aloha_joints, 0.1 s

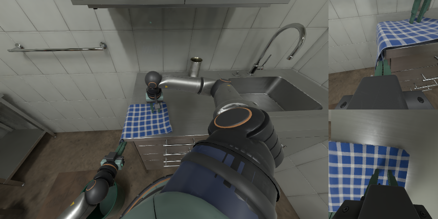R joints 45 64 -47 114 -115 97 -98, 409 -337 926, 11 -9 -99, -66 -75 0, 25. L joints 41 24 -88 104 -13 -36 65, 414 -103 862, 58 -70 -42, -77 -64 1, 2. Torso joints 383. Head -48 48. Camera 92 -58 1402, 45 -50 -74, -74 -67 0
[0.719, 0.422, -1.541, 1.824, -0.228, -0.620, 1.126, 0.02, 0.779, 1.114, -0.819, 1.986, -2.001, 1.690, -1.716, 0.31, 0.383, -0.839, 0.839]

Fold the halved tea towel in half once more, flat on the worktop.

[0.714, 0.420, -1.540, 1.817, -0.234, -0.615, 1.127, 0.00, 0.774, 1.112, -0.822, 1.983, -2.004, 1.683, -1.718, 0.31, 0.383, -0.839, 0.839]
